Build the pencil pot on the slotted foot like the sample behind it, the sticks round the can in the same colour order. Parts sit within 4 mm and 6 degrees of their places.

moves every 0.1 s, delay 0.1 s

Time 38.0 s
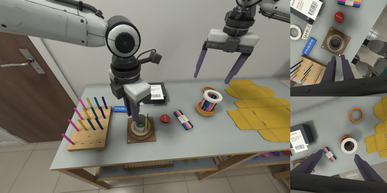C545 R568576347500600500593500464108e612522288 L486590310501600500562500422018e422502285

L442500489500516501500e447507476
L442500489500516501500e450510473
L442500490499515501500e452512469
L442500490499515501500e455514465
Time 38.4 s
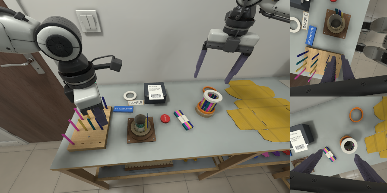C545 R568576347500600500593500464108e612522288 L460590305501600501541500409018e397505274

L442501489499516501500e458517462
L443501489500516501500e462521460
L443504489500516501500e467523459
L451510491500514501500
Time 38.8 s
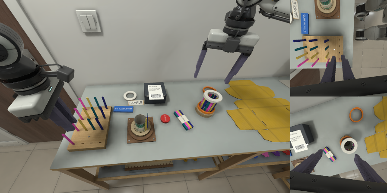C545 R568576347500600500593500464108e612522288 L435591300501600500518500402018e378513256

L470522495
L487530499499502502500
L496528500
L499520500
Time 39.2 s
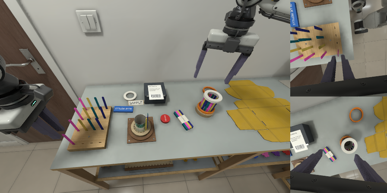C545 R568576347500600500593500464108e612522288 L424601298500600499508499400018e370522246

L500509500
hold
hold
L500500500500500500482
L500500500
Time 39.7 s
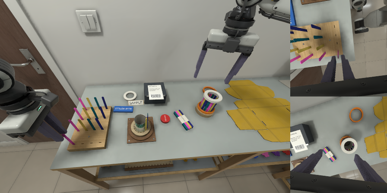C545 R568576347500600500593500464108e612522288 L424604298500600500508500400018e370523248

hold
hold
hold
hold
L500494500
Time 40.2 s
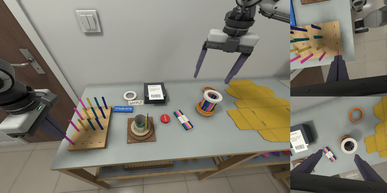C545 R568576347500600500593500464108e612522288 L424604298500600500508500400001e370523248

L500480500
L500464500500499500500e501487493
L500450500500496500500e503482493
L502442500500494500500e505480495
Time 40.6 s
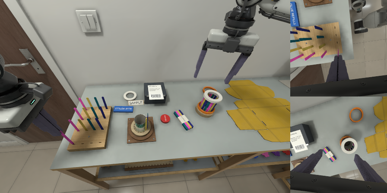C545 R568576347500600500593500464108e612522288 L424595298500600500508500400001e370520246

L506441500500494500500e508478499
L518450501500493500500e514475508
L539470503500492500500e522471521
L556488504499492500500e530470531
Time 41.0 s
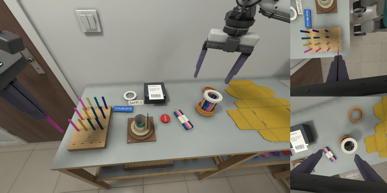C545 R568576347500600500593500464108e612521288 L427571298500600501518501402001e374511246

L562498504499493500500e537472535
L562500505500493499500e541476534
L562500504500493499500e544478531
L563501504500493499500e547481529
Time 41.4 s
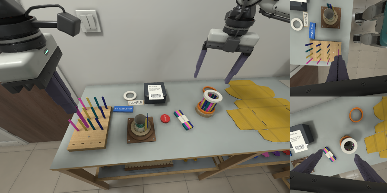C545 R568576347500600500593500464108e612521288 L453567300499600500529500404001e390498260

L563501504500493499500e550485527
L563501505500493499500e552489524
L563501505501493499500e554492520
L556509506501494499500e549498518
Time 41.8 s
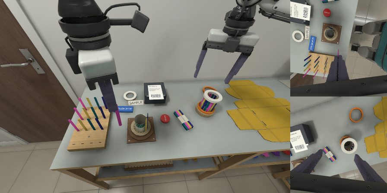C545 R568576347500600500593500464108e612522288 L481567302499600499539500408001e413490272

L537529510500496499500e534509518
L518546514500498498500e519517519
L503551515e507520518
L497547512e502519515
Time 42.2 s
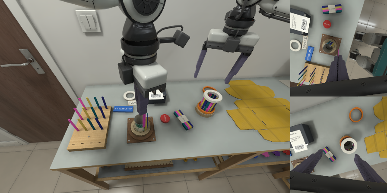C545 R568576347500600500593500464108e612521288 L498579306499600499545500411001e430493281

L497536507
L498523503
L499510501
hold
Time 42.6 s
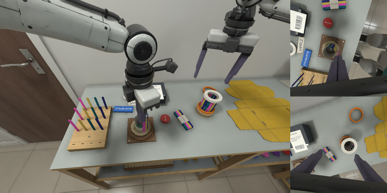C545 R568576347500600500593500464108e612522288 L497595309500600500545499411001e431500286

hold
L499500501
L499501503
L498503505
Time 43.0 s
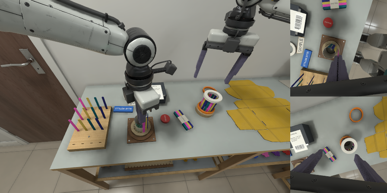C545 R568576347500600500593500464108e612522288 L497596309501600500545500411001e430500286

L498503504
L500503503
L501503502
L501504501
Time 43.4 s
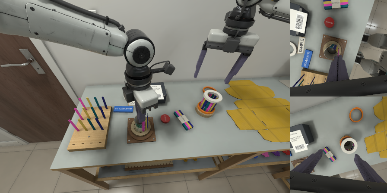C545 R568576347500600500593500464108e612522288 L496597311501600500545500411001e430502287

L500505501
L500505500
L500506500
L500506500
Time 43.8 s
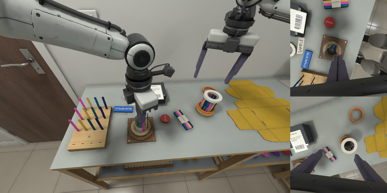C545 R568576347500600500593500464108e612522288 L496599311501600500545500411001e431503287

L500505500
L500505500
L500505500
L500505500
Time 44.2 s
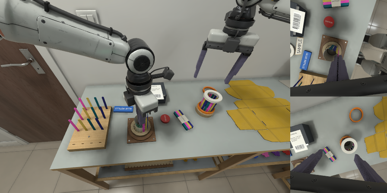C545 R568576347500600500593500464108e612522288 L497601311501600500545500411001e431504288

L500504500
L500502500
hold
hold
L500500500500499500517
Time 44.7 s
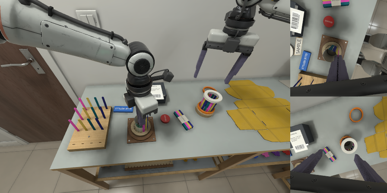C545 R568576347500600500593500464108e612522288 L497603311501600500545500411001e431505288

hold
hold
hold
hold
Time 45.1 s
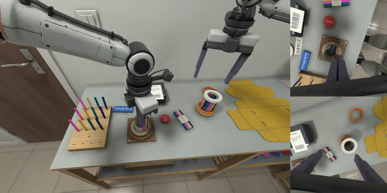C545 R568576347500600500593500464108e612522288 L497603311501600500546500411013e431505288

hold
L500493500500501500500
L499479500500502500500e498489493
L488471501500504500500
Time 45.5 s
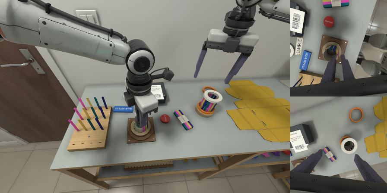C545 R568576347500600500593500464108e612522288 L496600311501600500545500411018e431504288

L468473502500509500500
L451482503500512500500e455496485
L442493504500512500500e451501482
L439499503500511501500e450507480
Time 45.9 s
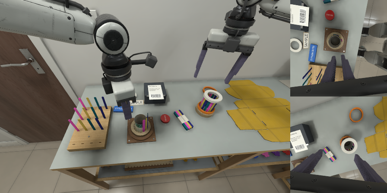C545 R568576347500600500593500464108e612522288 L481590312501600500532500405018e418500282

L438500503500511501500e452510478
L438501503499511501500e455511476
L439502504499511501500e459513474
L448509503500509501500e468515479
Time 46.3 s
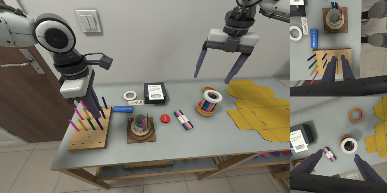C545 R568576347500600500593500464108e612522288 L456590314501600500518500402018e396504272

L468523502500505501500e482515491
L486531501500503501500e494513502
L496529500500501501500
L499520500
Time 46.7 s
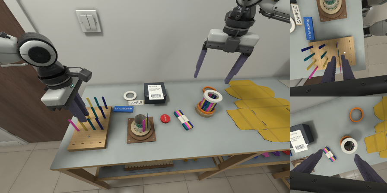C545 R568576347500600500593500464108e612522288 L440601314500600500508500400018e386511267

L500509500
hold
hold
hold
L500500500500500500482
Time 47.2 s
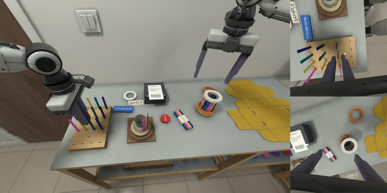C545 R568576347500600500593500464108e612522288 L440604314500600500508500400018e386513268

hold
hold
hold
L500499500
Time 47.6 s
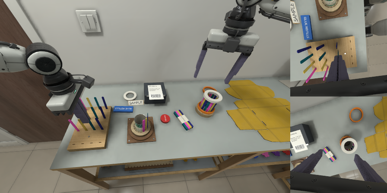C545 R568576347500600500593500464108e612522288 L440604315500600500508500400001e386513268

L500487500
L500473500
L500458500e500484489
L500448500e503480488
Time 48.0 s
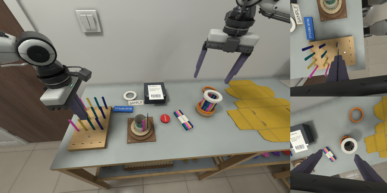C545 R568576347500600500593500464108e612522288 L440596314500600500508500400001e386511267

L502443500e505479489
L506444499e507480492
L523459495e515481501
L542478490e525481510
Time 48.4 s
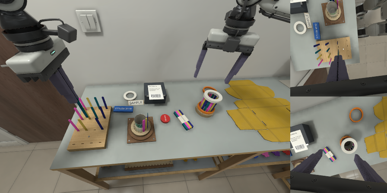C545 R568576347500600500593500464108e612522288 L443571314500600500508500400001e388502262

L553491488e531483516
L557497488e534485518
L557500487e537486517
L557500487e539488515
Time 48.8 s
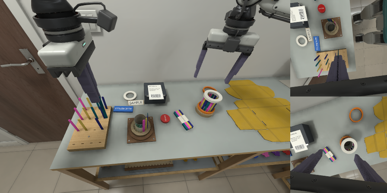C545 R568576347500600500593500464108e612522288 L466567309499600500508500400001e401494268

L557501488e541490515
L555506490e541494514
L539524498e531504516
L520543507e518515518
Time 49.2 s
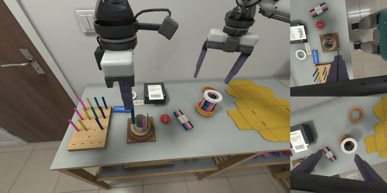C545 R568576347500600500593500464108e612521288 L491570304499600500508500400001e420489275

L506549512e509519518
L500546512e504519516
L499536509e502515512
L499526505e501510507
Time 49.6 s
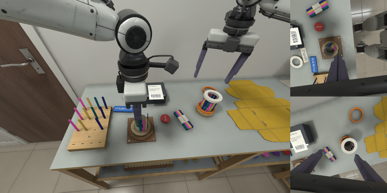C545 R568576347500600500593500464108e612522288 L494590308500600499508499400001e427497283

L499514502
hold
hold
hold
hold
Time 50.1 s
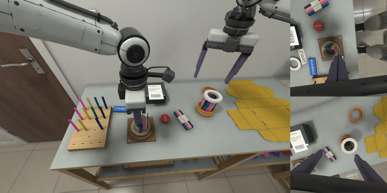C545 R568576347500600500593500464108e612522288 L493595309500600500508500400001e428500285

L500500502
L499502504
L500503505
L501503504
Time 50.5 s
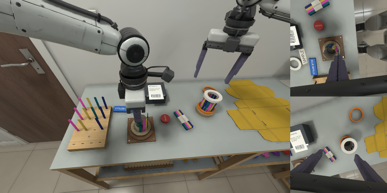C545 R568576347500600500593500464108e612521288 L493596310500600500508500400001e428500285

L501503502
L501504500
L501505500
L500506500
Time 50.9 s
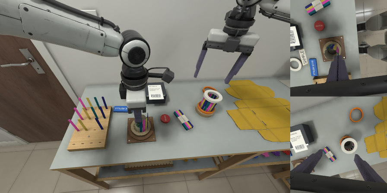C545 R568576347500600500593500464108e612521288 L494597311500600500508500400001e429501286

L500505500
L500505500
L500505500
L500505500
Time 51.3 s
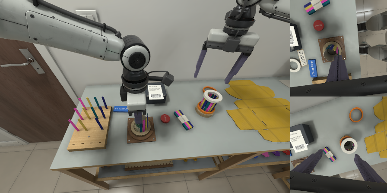C545 R568576347500600500593500464108e612521288 L494600311500600500508500400001e429503287

L500505500
L500505500
L500504500
L500502500
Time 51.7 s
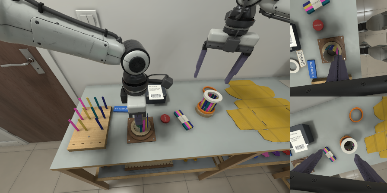C545 R568576347500600500593500464108e612521288 L494602311500600500508500400001e429504287

L500501500
hold
hold
L500500500500500500517
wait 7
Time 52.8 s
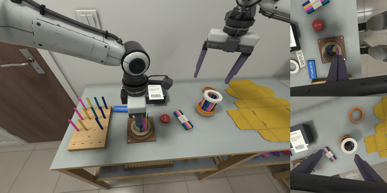C545 R568576347500600500593500464108e612521288 L494603311500600500508500400001e429504288

hold
hold
L499494500
L498479500e495488492
